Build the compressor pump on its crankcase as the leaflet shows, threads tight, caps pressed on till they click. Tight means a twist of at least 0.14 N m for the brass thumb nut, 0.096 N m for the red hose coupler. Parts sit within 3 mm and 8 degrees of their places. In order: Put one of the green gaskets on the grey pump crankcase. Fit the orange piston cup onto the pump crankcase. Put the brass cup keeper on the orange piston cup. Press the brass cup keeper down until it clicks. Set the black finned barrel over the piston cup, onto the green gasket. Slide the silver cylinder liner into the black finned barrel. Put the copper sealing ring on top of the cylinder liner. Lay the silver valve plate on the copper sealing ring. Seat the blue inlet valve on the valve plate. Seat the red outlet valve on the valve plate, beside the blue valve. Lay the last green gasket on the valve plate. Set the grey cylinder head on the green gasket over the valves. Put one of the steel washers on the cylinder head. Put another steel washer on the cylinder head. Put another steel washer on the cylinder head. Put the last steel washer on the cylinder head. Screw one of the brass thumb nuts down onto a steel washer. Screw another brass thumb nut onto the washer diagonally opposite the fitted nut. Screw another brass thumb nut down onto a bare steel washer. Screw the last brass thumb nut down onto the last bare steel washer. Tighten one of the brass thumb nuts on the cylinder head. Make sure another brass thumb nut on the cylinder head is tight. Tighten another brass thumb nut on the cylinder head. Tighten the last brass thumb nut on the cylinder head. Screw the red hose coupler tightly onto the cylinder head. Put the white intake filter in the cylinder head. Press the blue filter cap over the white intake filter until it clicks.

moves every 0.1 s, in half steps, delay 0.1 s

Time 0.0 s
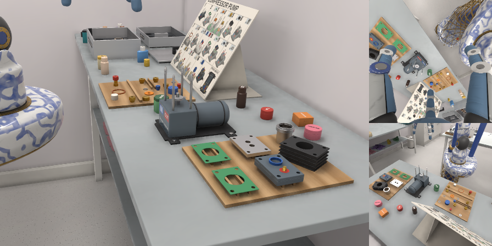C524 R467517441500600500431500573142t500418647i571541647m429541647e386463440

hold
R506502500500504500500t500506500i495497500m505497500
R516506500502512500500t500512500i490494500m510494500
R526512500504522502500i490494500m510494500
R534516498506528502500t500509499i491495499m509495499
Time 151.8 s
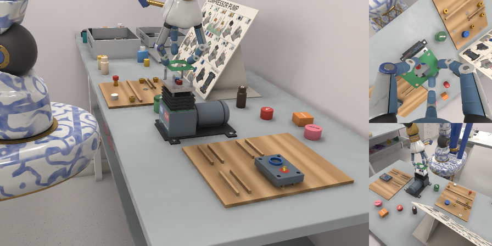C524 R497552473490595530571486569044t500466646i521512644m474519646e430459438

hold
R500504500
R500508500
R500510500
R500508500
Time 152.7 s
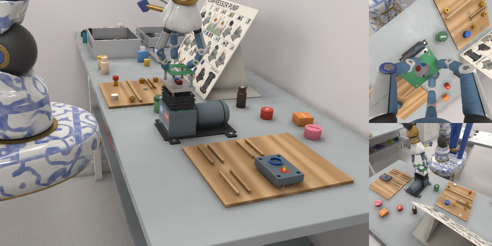C524 R497554473490595530571486569044t500466646i521512644m474519646e432460438

R500506500
R500506500
R500504500
hold
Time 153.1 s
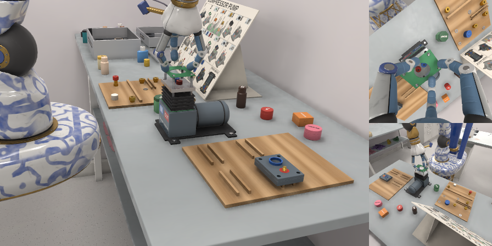C524 R497556473490595530571486569044t500466646i521512644m474519646e432460438

hold
R500514500498500501500
R500528500
R500528500
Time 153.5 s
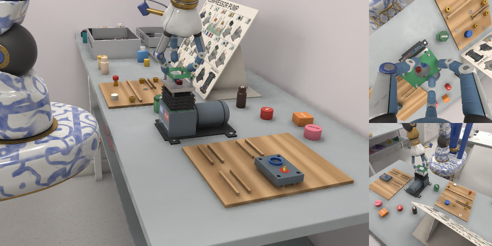C524 R497557473490595530571486569044t500467646i521512644m474519646e433460439

R500520500
R500510500
hold
hold
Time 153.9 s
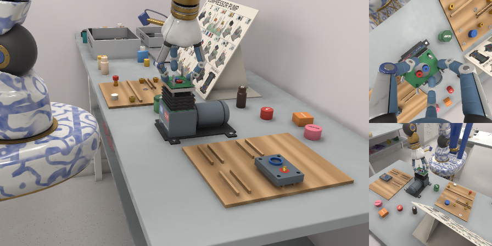C524 R497562473489595530571487569044t500466646i521512644m474519646e435460439

Ri501500500m505493498
Rt500501499i505503501m500496499
Rt500492500i514508502m491501500
Rt500485500i519511502m484505500
Rt500485500i517510501m484507500
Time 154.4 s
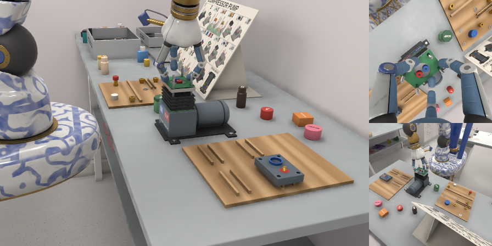C524 R497562473489595530571486569049t500465646i526515645m473518646e435460439

Rt500491500m489505500
Rm495502500
hold
hold
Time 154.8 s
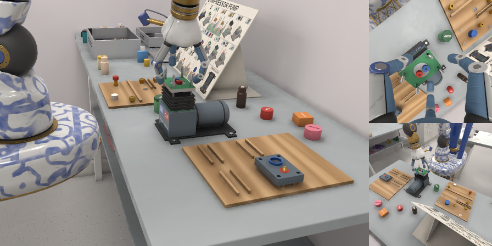C524 R497562473489595530571487569082t500451646i542524646m457524647e435460439

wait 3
R500496500
R500478500
R500460496500498500500
R504452474498488496500
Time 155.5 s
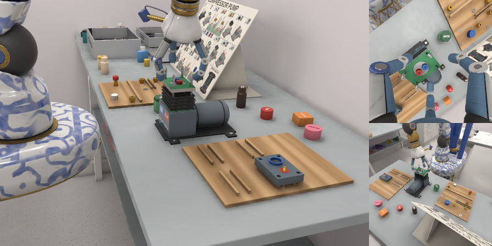C524 R497559473489595530571487569082t500451646i542524646m457524647e434460439

R510454449496478491500
R517474426494468487500
R524496412492460486500
R538512410492458486500
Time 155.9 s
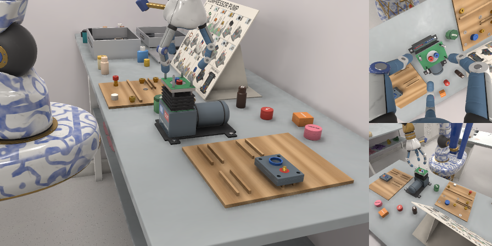C524 R500551460491596525555484582082t500451646i542524646m457524647e430459437

R550522418491460489500
R563530430491462489500
R573536438491464489500
R575540442491466491500
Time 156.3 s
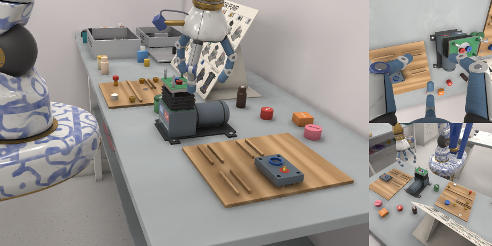C524 R512556443493598517526485595082t500451646i542524646m457524647e439461435

R575540444491466491500
R575540444491466491500
R575540444491466491500
R575540444490466492500
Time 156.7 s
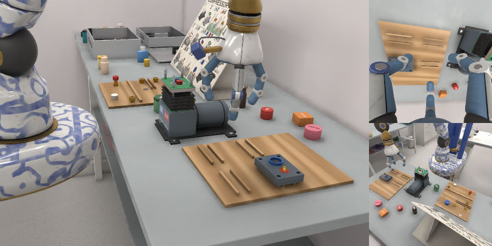C524 R529565430495599510499490599082t500451646i542524646m457524647e455468431

R574540445490466493500
R569538449490468493500
R564534453491470495500
R550526464494476496500
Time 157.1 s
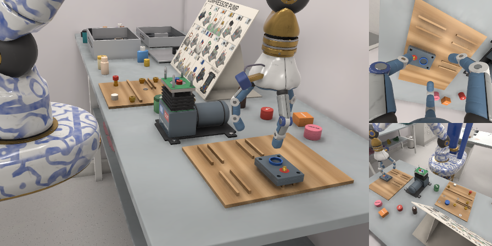C524 R543572419497600504477495597082t500451646i542524646m457524647e469478426

R535518475496486495500
R517508490498494496500
hold
R501502502499500498500
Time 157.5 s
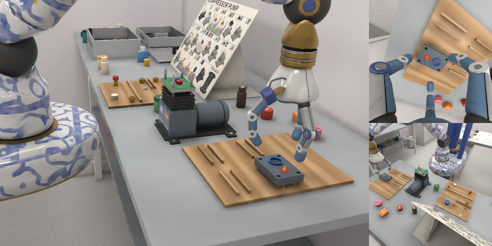C524 R551576413499600501465499594082t500451646i542524646m457524647e476485423

R500500500
R500502500
R500518500
R503536501
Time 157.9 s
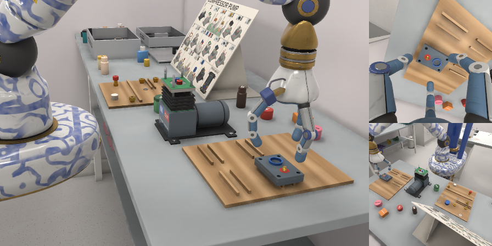C524 R551577413500600501465499594082t500451646i542524646m457524647e476485423

R503546501
R500550500
R500546500
R500536500
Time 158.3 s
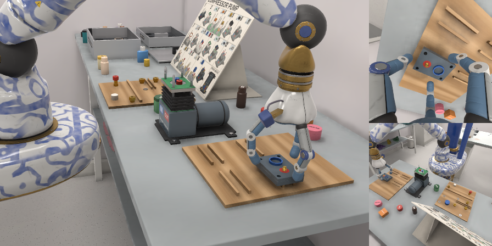C524 R551588414499600501465499594082t500451646i542524646m457524647e479488423

R500520500
hold
hold
R500500500498498501500
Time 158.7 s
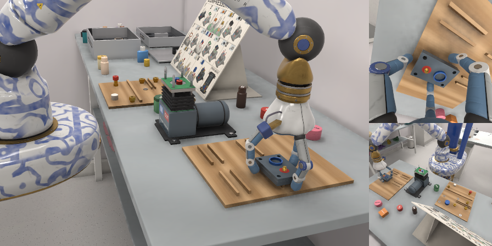C524 R551591414500600501465499594082t500451646i542524646m457524647e480490422

hold
R500498500500500500500
hold
hold
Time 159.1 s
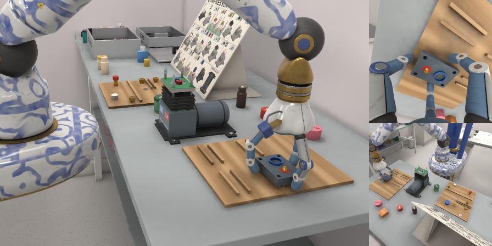C524 R551591413499600500464500593082t500451646i542524646m457524647e480490422

Rt500506500i495497500m505498500
R500500500t500511500i490494500m510495500
Rt500512500i489494500m511494500
Rt500512500i490494500m510494500
Ri499500500m501500500
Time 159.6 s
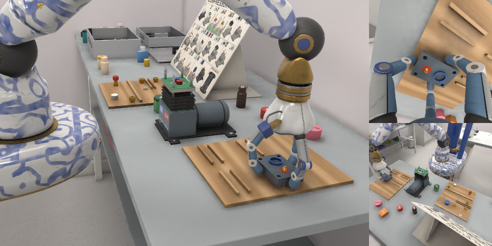C524 R551591413499600500464500593066t500460646i536520646m464521647e480490422

Rt500504499i493496498m507496498
Rt500508497i486492496m514492496
Rt500510496i481489494m520489494
Ri481491495m519491495
